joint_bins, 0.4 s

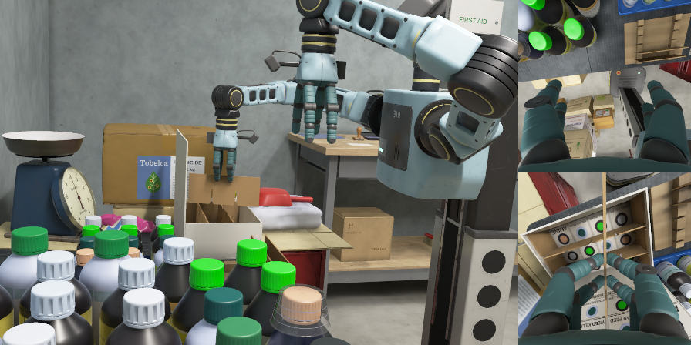R joints 107 55 -107 97 99 -85 -40, 497 -266 944, 0 0 -100, 16 99 0, 0, tips 19 -6 129, 19 7 130, -19 7 130, -19 -5 130. L joints 144 66 -111 111 -59 109 -44, 371 289 1137, 0 0 -100, 0 -100 0, 112, tips 19 66 131, 19 -66 131, -19 -66 131, -19 66 131. Torso joints 652. Base. Camera 565 1209 1226, -11 -98 -18, -99 10 6

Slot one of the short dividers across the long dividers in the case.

125 141 125 97 126 129 46 0 128 128 128 128 128 128 128 128 128 128 128 128 128 128 128 128 128 128 128 255 128 128 128 128 128 128 128 128 128 128 128 128 128 128 128 128
